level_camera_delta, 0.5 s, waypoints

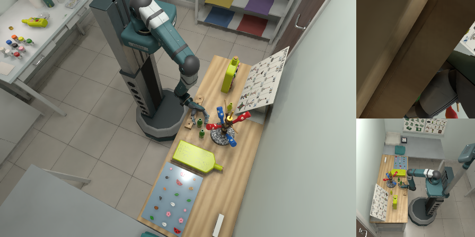R 77 1120 462, 6 23 -97, 100 1 7, 50, tips 15 14 124, 21 79 125, 5 79 126. Base. Camera 1163, -5 91 40, 100 6 0

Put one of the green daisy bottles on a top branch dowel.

R500500500500500500481t500509500i500490500m500490500 B500500500
